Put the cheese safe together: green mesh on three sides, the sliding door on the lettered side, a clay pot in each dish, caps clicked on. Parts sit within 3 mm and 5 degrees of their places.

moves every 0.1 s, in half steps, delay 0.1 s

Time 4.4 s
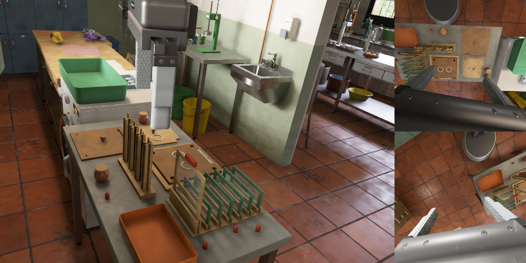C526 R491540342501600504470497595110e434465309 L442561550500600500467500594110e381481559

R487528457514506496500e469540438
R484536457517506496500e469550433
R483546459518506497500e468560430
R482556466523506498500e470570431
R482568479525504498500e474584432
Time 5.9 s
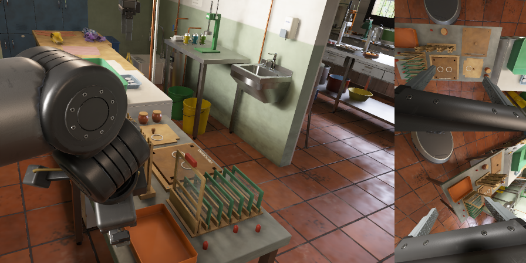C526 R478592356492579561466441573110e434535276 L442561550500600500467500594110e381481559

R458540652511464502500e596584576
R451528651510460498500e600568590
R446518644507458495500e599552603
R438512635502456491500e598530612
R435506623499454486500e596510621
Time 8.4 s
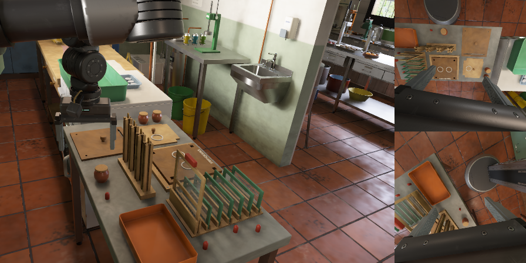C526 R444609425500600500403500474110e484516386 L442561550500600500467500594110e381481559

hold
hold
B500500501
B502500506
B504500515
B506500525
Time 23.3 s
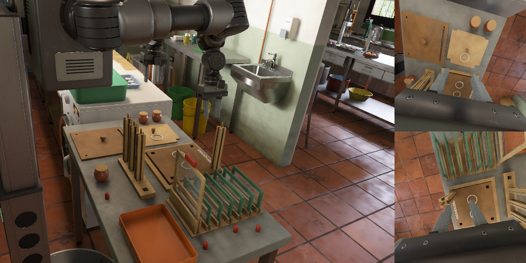C526 R527624529510598484414501449042e527525489 L463617598500600499586500550052e418514623

R375494449509502508500e514484478
R372498449509502508500e512500486
R373500450509500508500e504510498
R373500450509500508500e495514512
R375500449509500508500e481516528
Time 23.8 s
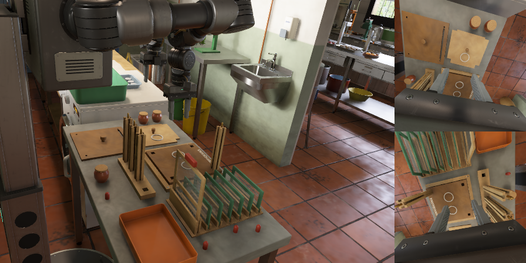C526 R495623515505600493414501449052e530522484 L463617598500600499586500550052e418514623

R373502450509500508500
R386510454508500507500
R410516464
R443520477502500504500
R472516489
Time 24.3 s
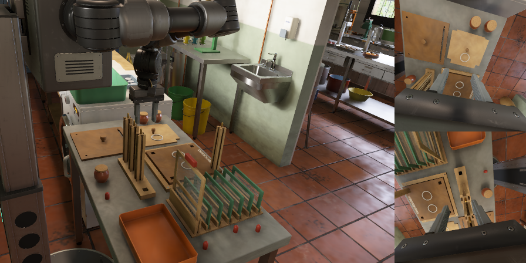C526 R468625504501600500414501449052e522528495 L462617598500600499586500550052e417515623

R494510498
R501506498500500500500
hold
hold
hold
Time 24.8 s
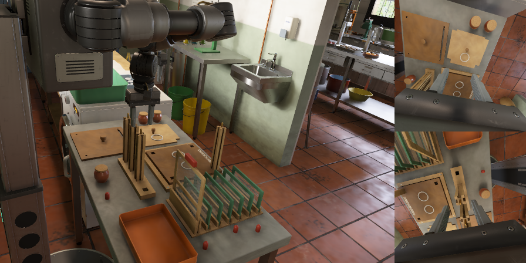C526 R466627504500600500414500450052e520531497 L463617598500600499586500550052e417515623

R500524500
R502550501
R503572500
R503578500e498568493
R500568500
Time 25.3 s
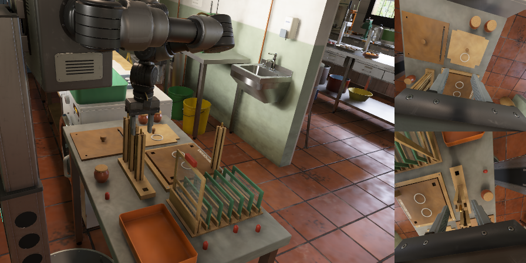C526 R466635504500600500414500450052e520540497 L463617598500600499586500550052e417515623

R499550502501500498460
R500528500501500498460
R498512499500500500460
R500500500500500500460
R500500500500500500469
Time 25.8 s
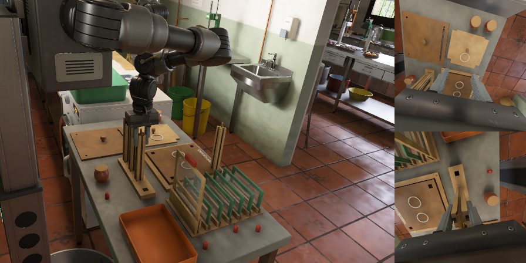C526 R466647504500600500414500449028e520550495 L463617598500600499586500550052e417515623

hold
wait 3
R500474500
R507450501
R537442506
R575450512
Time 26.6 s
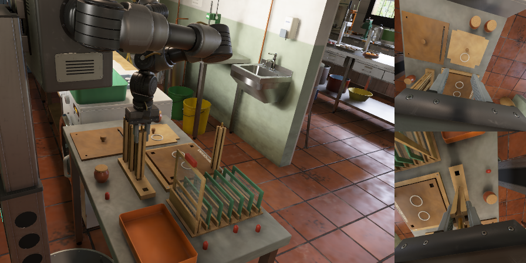C526 R467642504500600500414500449028e520546496 L463617598500600499586500550052e417515623

R609462518
R625474521e561452412
R618490520e547468425
R592502517
R552510511
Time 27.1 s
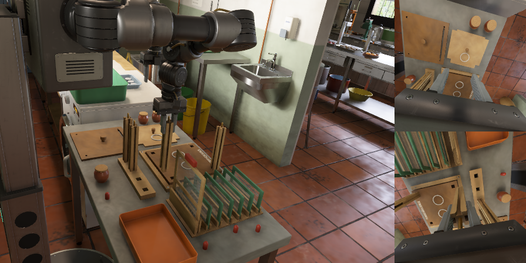C526 R492634509500600500414500449028e534533478 L463617598500600499586500550052e417515623

R517510505
R502508501
hold
hold
R498500499
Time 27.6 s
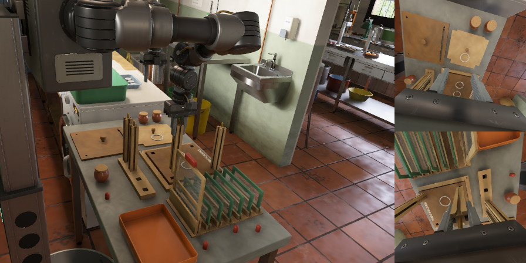C526 R499636510501600500414500449028e536534474 L462617598500600499586500550052e417515623

hold
hold
hold
hold
hold
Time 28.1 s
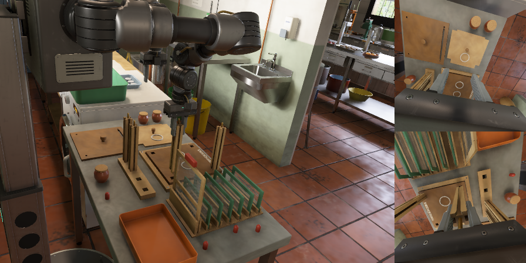C526 R499636510500600500414500449028e536534474 L463617598500600499586500550052e417515623

R497514500
R497530500
R497532500
R500524500
R500522500
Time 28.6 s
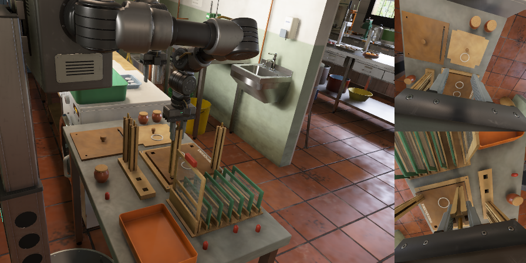C526 R499641510500600500414500449028e535538475 L463617598500600499586500550052e417515623

R498524499
R498522499
R500514500
R500508500
R499502502
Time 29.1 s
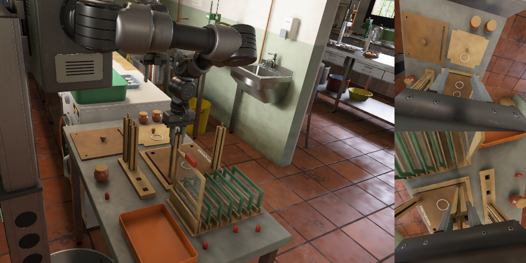C526 R499646510501600499414500449028e535543475 L463617598500600499586500550052e417515623

hold
R500502500502500501500
R500502500
hold
R500500500500500500500
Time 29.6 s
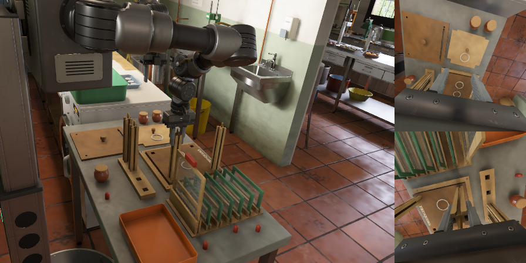C526 R499646510500600500414500449028e535543475 L463617598500600499586500550052e417515623

hold
hold
hold
R500500500500500500514
hold
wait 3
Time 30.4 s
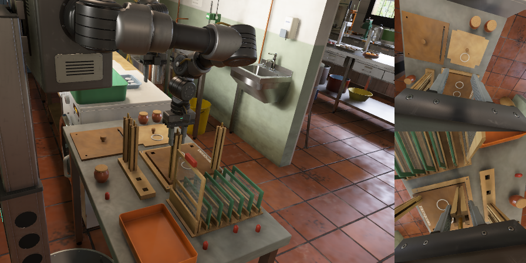C526 R499646510500600499414500449042e535543475 L463617598500600499586500550052e417515623

hold
R498488499 L496500489
R498460499 L492502464
R499432502 L486504434
R500412500 L478506404
R506412487500498500500 L472508383
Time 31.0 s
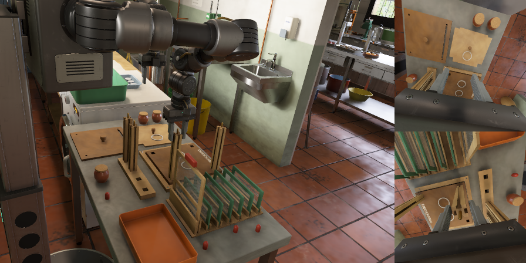C526 R499638510500600500414500449042e536537474 L461618591500600499586500550052e420515622

R524430457500496500500e522436450 L472510374e576506450
R546450423500492500488e531450413 L472510374e586506435
R562466395499488502500e537464376 L475510374e590512427
R570472381500484503500e533474350 L475510374500500500500
R570476378502484501500e523478337 L473512376
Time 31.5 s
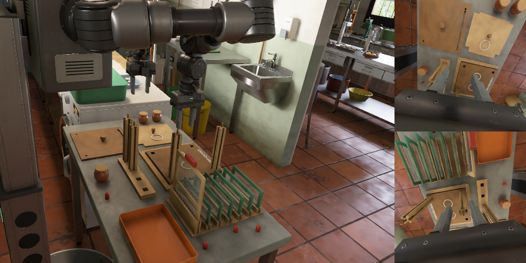C526 R506622497501600500417500445033e542523457 L454620560500600500586500550052e439517609

R563480388500486500500e510486349 L473518386
R547484413498490499500e499490385 L477524411
R529490446498494499500e495494427 L485524441
R514496478 L491520476
L497512497
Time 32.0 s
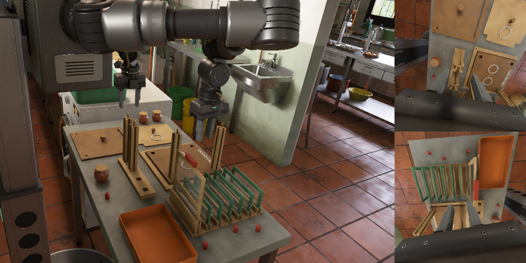C526 R521617471500600501423500436030e544519424 L449625534500600501586500550052e458524586

L499506504
hold
hold
hold
hold
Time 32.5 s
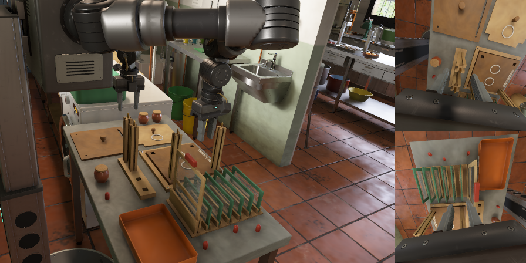C526 R521617471500600500423500436030e544519423 L448627534500600500586500551052e459526585

hold
hold
L500500503
L499500502
hold
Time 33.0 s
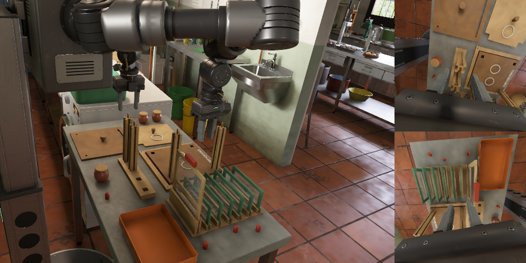C526 R521617471500600500423500436030e544519423 L448627534500600500586500550052e459526585

hold
L500500500
L500510500
L500532500
L499556502
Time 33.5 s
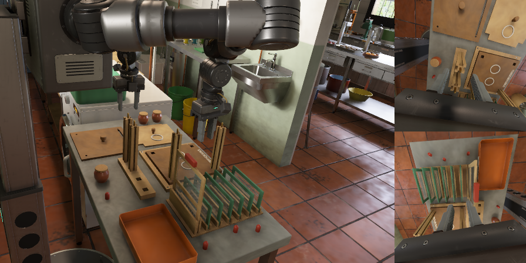C526 R521617471500600500423500436030e544519423 L448627534500600500586500550052e459526585

L499574502502500501500
R502500501 L499576502
L500562500
L500544500500500500460
L500522500498500499460
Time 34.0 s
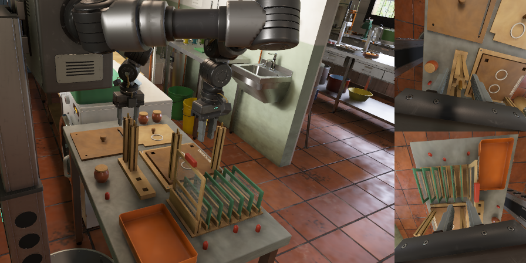C526 R522617471500600500423500436030e544519423 L448644534499600501586500550052e458543585

L500508500498500499460
L497500500500500500460
L500500500500500500466
L500500500
hold
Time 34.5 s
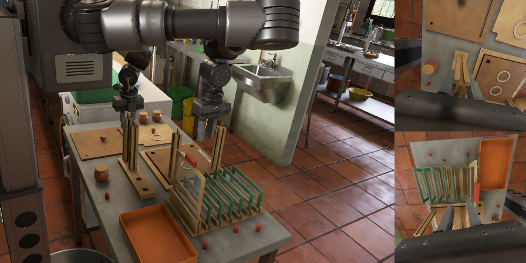C526 R522617471500600500423500436030e544519423 L448647534499600500586500550028e458546586

hold
hold
L500476500
L503452503
L524438515
L547440531e490424526
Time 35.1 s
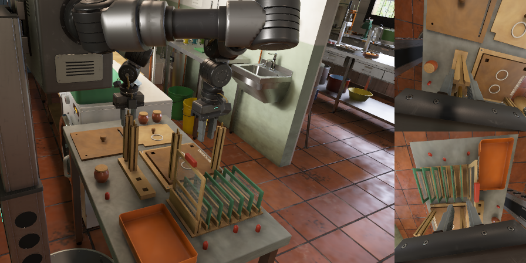C526 R522617471500600500423500436030e544519423 L448642535500600500586500550028e458542586

L578452550
L598470564
L608486571
L610492572501500498500
L608496571e496488505
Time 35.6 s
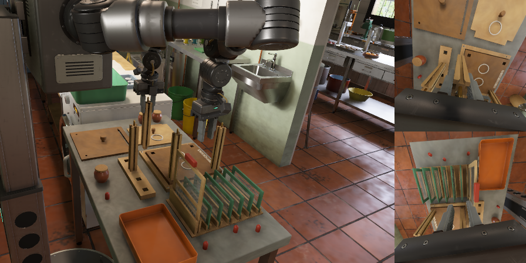C526 R521617471500600500423500436030e544519423 L468632547499600500586501550028e453529595

L610498569e504490495
L610498569e512498484
L610500569e519508472
L608504571e527512460
R500498500 L604506567
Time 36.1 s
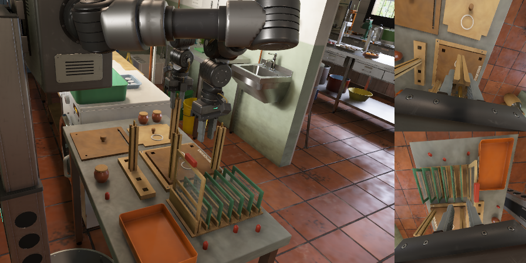C526 R521617471500600500423500436030e544519423 L497631566499600500586501550028e454528593

L587512555
L567518542e528550453
L535520520
L512516508
hold
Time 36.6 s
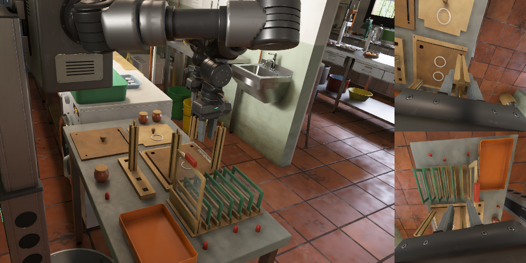C526 R522617471500600500423500436030e544519423 L516635578499600500586501550028e461536581

hold
hold
hold
hold
hold
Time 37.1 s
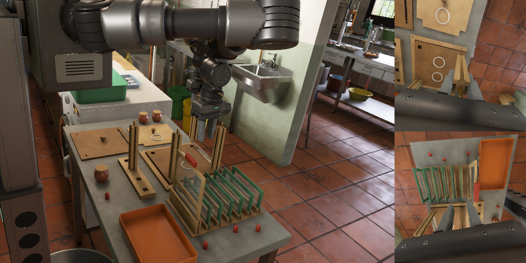C526 R521617471500600500423500436030e544519423 L516636579500600500586500550028e461537581

hold
L498500499
hold
L498500499
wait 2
L500514500
L501528498
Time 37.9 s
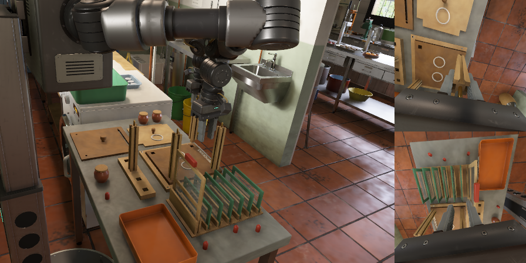C526 R522617471500600500423500436030e544519423 L516636578500600500586500550028e461537581

L500532497
L501526498e498530493
L500524500
L499524502
L499520502
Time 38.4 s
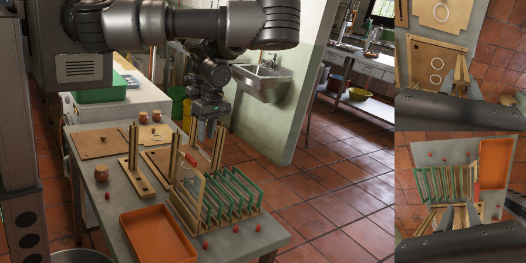C526 R522617471500600500423500436030e544519423 L517643578500600500586500550028e462544579

L500514500
L498508499
hold
hold
hold
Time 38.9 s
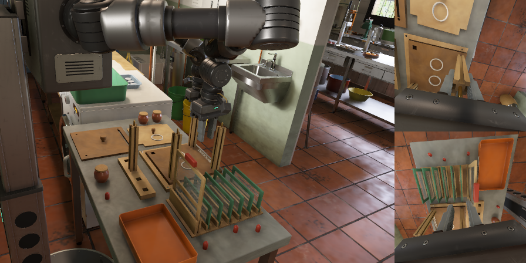C526 R521617471500600500423500436030e544519423 L516646578500600501586500550028e462546578

L502500501
hold
L500500500
hold
hold
hold
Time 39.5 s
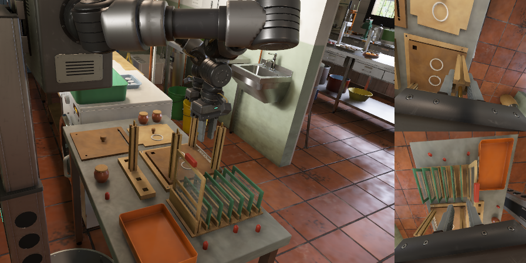C526 R522617471500600500423500436030e544519423 L517646578500600500586500550028e462546578

hold
hold
L500500500500500500514
hold
hold
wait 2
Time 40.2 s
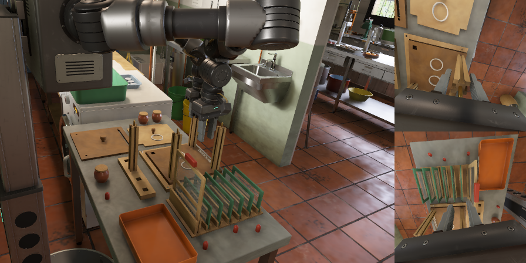C526 R522617471500600500423500436030e544519423 L517646578500600500586500550042e462546578

L498482499
L498456499
L500430500
L499414502
L486420488
